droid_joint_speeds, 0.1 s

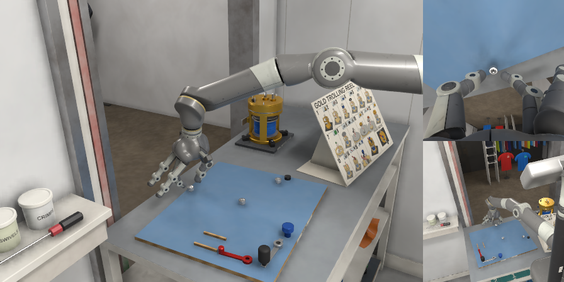R joints -15 79 12 34 -42 73 -59, 827 230 858, 16 -8 -98, 42 91 0, 31, tips 0 -28 175, 30 124 157, 0 26 178, -30 125 157. Torso joints 819. Base. Camera 105 1147 1522, 52 -75 -41, -83 -55 -4

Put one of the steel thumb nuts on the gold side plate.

[-0.01, 0.05, 0.00, 0.02, 0.02, -0.09, 0.06, 0.79, 0.000, 0.000, 0.000, 0.000, 0.000, 0.000, 0.000, 0.000, 0.000, 0.000, 0.000, 0.000, 0.001, 0.000, 0.000, 0.00]
